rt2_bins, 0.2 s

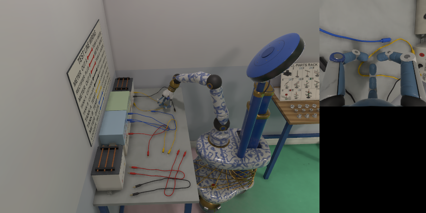R 476 -210 33, 49 18 -86, 70 -66 26, 23, tips 0 -20 132, 17 10 133, -17 10 132. Base. Camera 474 1165 1134, 1 -78 -63, -100 1 -3

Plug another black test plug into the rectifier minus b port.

0 133 130 118 128 128 129 214 128 128 128 128 128 128 128 128 128 128 128 128
